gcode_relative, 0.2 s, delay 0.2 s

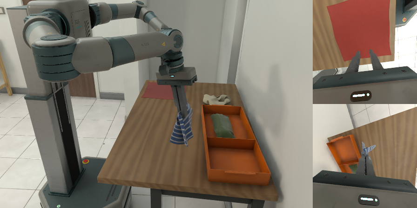R 623 -356 207, 20 0 -98, -90 40 -19, 3. L 488 389 81, 0 -5 -100, -100 0 0, 36. Base. Camera 639 -1117 625, -13 88 -45, 99 14 -1

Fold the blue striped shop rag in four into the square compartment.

T1 G91 G1 X14.8 Y-5.1 Z0.5 A-1.6 B-1.1 C5.0 S0.7
